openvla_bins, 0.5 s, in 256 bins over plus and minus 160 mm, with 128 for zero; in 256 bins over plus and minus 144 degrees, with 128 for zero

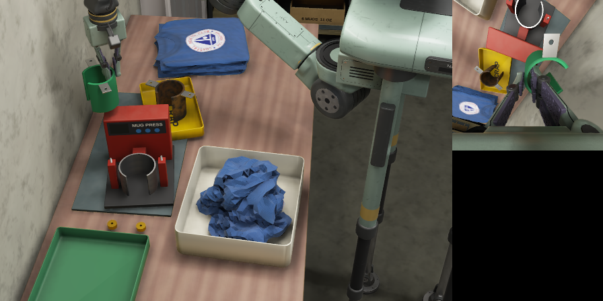R -273 -192 1797, 2 73 68, -92 28 -28, 12. Base. Camera 1354, -2 -73 -68

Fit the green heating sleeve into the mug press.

161 182 90 127 106 107 0 128 128 128
